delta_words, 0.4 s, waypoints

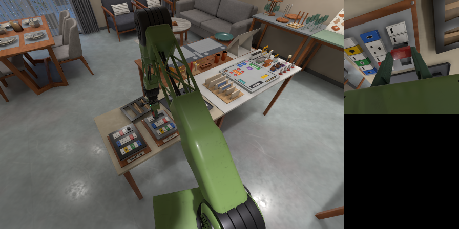R -135 906 794, 0 100 0, -56 1 83, 44. Head -11 49. Camera 987, 0 75 66, 100 0 0

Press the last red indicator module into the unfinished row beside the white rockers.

R down 26 near 1 tipaway 1 close 7 E500500
